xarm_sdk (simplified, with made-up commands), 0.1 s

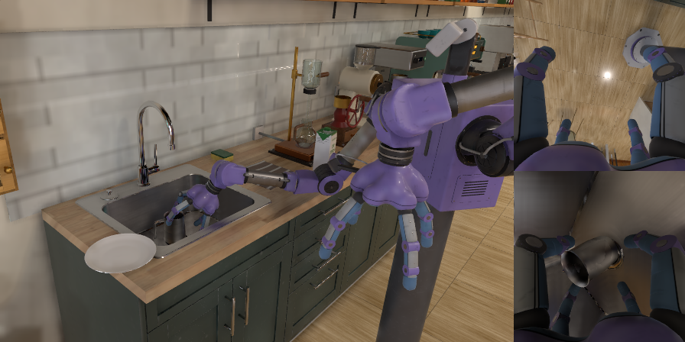R 758 -393 78, 56 -16 -81, -36 83 -42, 123, tips 0 -72 179, 72 0 179, 0 71 179, -72 0 179. L 444 406 459, 0 0 -100, 0 -100 0, 195, tips 0 110 179, 110 0 179, 0 -110 179, -110 0 179. Camera 862 1010 904, -24 -89 -40, -97 24 5
right.set_servo_cartesian([758.4, -393.2, 78.3, -152.9, 24.2, -144.7])
right.set_gripper_position(537)
right.move_thumb(0.0, -72.0, 178.8)
right.move_index(72.0, -0.1, 178.7)
right.move_middle(-0.5, 71.0, 178.7)
right.move_ring(-71.6, -0.4, 178.9)
left.set_servo_cartesian([444.1, 405.5, 459.4, -179.9, 0.0, 0.0])
left.set_gripper_position(850)
left.move_thumb(0.0, 109.8, 178.8)
left.move_index(109.9, 0.0, 178.8)
left.move_middle(0.0, -109.9, 178.8)
left.move_ring(-109.9, 0.0, 178.8)

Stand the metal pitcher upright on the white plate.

right.set_servo_cartesian([760.9, -393.8, 73.4, -152.7, 24.3, -144.6])
right.set_gripper_position(539)
right.move_thumb(0.0, -72.1, 178.8)
right.move_index(72.1, -0.1, 179.0)
right.move_middle(-0.5, 71.3, 178.7)
right.move_ring(-72.0, -0.4, 178.9)
left.set_servo_cartesian([444.0, 405.6, 459.4, -180.0, 0.0, 0.0])
